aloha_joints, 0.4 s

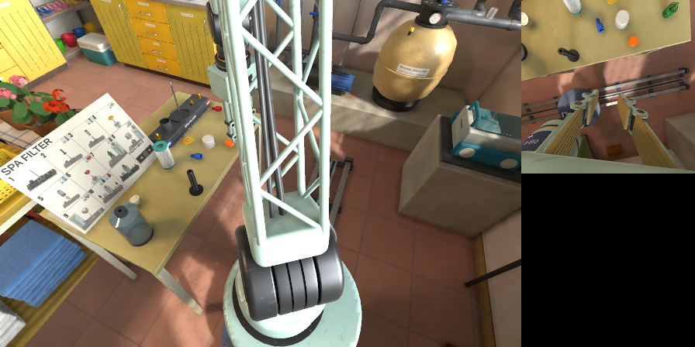R joints 54 21 137 -5 23 -28, 315 -405 1061, -3 -1 -100, -36 -93 2, 47. Torso joints 199. Base. Camera 10 140 1623, 25 -57 -78, -92 -40 0
[0.936, 0.368, 2.384, -0.079, 0.395, -0.495, 0.27, 0.199, 0.000, 0.000, 0.000]

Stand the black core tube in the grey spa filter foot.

[0.727, 0.462, 2.399, 0.000, 0.282, -0.270, 0.27, 0.199, 0.000, 0.000, 0.000]
